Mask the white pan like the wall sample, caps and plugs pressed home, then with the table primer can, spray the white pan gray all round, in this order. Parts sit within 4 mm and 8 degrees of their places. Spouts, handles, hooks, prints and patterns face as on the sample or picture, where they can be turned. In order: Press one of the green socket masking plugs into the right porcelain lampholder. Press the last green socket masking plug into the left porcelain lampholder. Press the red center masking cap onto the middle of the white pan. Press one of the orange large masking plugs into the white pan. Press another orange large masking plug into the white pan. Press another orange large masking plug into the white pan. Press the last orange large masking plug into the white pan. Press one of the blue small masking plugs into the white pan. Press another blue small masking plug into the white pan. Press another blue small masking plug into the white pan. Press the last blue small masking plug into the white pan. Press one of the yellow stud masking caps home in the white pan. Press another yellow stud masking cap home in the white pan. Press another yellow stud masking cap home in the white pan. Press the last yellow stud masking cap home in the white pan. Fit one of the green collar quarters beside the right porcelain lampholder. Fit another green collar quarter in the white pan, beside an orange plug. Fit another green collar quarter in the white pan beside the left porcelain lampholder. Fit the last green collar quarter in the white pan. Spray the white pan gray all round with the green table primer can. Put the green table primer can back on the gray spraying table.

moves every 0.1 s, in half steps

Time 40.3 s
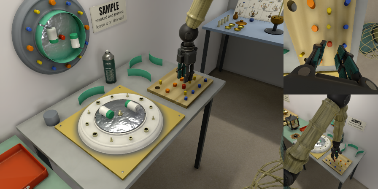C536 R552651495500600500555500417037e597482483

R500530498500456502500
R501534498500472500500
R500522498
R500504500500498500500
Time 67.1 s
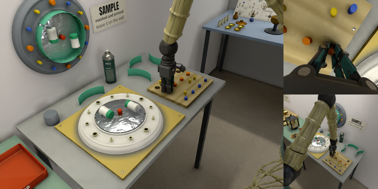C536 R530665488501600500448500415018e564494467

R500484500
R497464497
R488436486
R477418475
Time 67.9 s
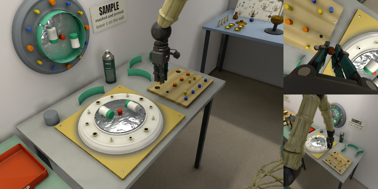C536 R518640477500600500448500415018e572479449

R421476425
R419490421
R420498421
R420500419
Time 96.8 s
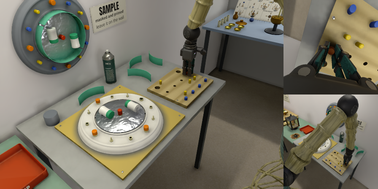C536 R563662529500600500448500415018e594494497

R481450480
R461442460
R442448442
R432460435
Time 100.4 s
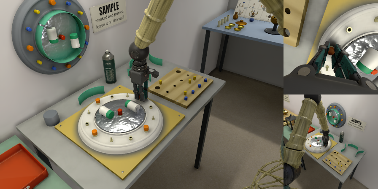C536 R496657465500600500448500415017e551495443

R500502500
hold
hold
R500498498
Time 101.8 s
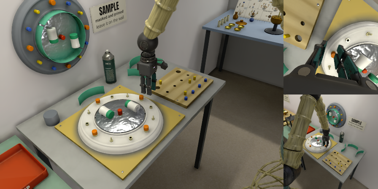C536 R508647466500600500454500411033e563485444

R598488511500482498500
R599494510500482500500
R599504510500482500500
R600514512500482498500
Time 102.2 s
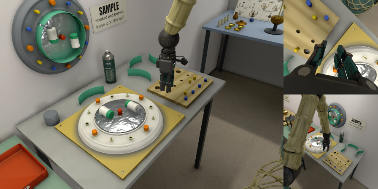C536 R529646469499600500467500406033e574478451

R593528510500482498500
R587540509500482498500
R570548507500486498500
R549548504
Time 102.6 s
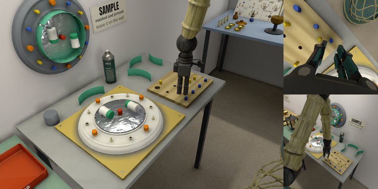C536 R548654471500600499479499402033e576480460

R525530502502498500500
hold
hold
R500498500
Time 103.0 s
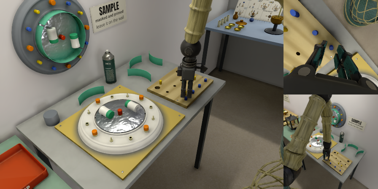C536 R551658471500600500480500402033e573483461

hold
hold
hold
R500500500
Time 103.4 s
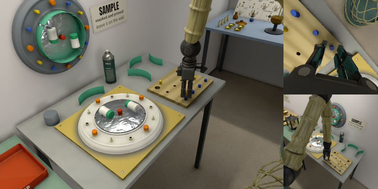C536 R551658471500600500480500402033e573483461

hold
hold
hold
hold
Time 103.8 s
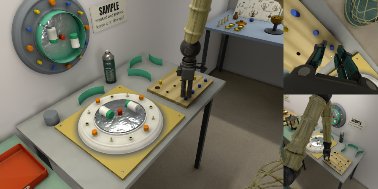C536 R551658472500600500480500402033e573483461

R501516496
R500530494
R499530496
R500520498
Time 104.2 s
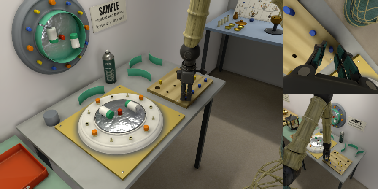C536 R551663471500600500480500402033e569487462

R502510500
hold
hold
R500498498500500500467
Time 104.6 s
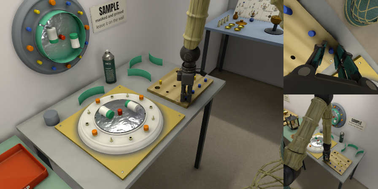C536 R551665471500600500480500402033e568488463

hold
hold
hold
hold
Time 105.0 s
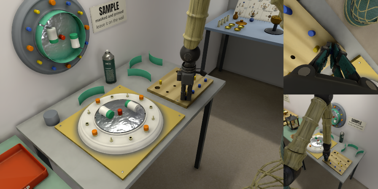C536 R551665471500600500480500402009e568488462

hold
hold
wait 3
R501484498
R500464498
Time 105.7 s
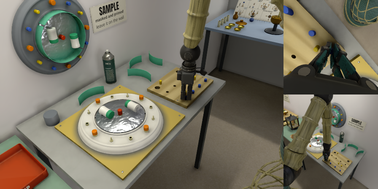C536 R551662471500600500480500402009e569487462

R488438493
R472420486
R452414481
R438420474
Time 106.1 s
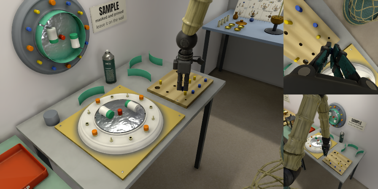C536 R543645468500600500480500402009e580476454

R422436468
R411454465
R402474461
R399490459e461518477
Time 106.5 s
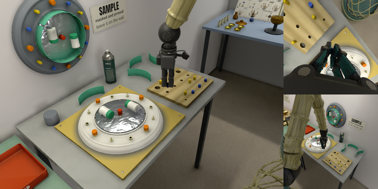C536 R524636459501600500480501402009e579473443

R397498458
R397500458
R399500457
R399500457
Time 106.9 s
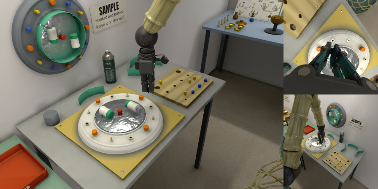C536 R501636450501600500480500402009e568478437

R397502458
R397502458
R397502458
R399500459
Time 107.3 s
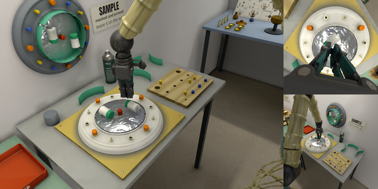C536 R479637441501600500480500402009e557486430

R399500459
R397502460
R399510457
R399518457
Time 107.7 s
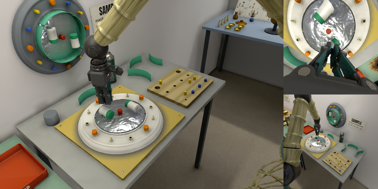C536 R457638431501600500480500402009e546497424

R404534462
R413548466
R431560472
R451560479
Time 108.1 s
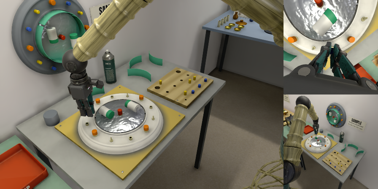C536 R440648424501600500480500402009e534513419

R477538489
hold
hold
R502500501
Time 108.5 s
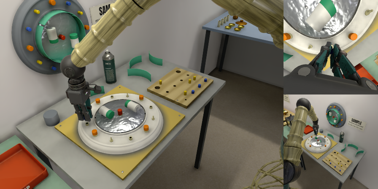C536 R438651424500600500480500402009e531518419

hold
hold
hold
R500500500
